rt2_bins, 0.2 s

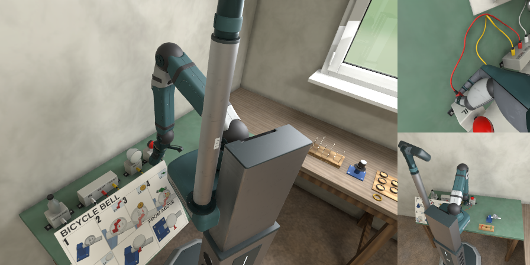R 445 100 44, 61 -40 -68, -21 75 -63, 1, tips 15 34 124, 16 56 125, 7 45 63. Camera -432 452 953, 66 -43 -61, -49 -87 9

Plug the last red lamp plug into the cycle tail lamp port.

0 129 127 124 128 128 129 255 128 128 128 128 128 128 128 128 128
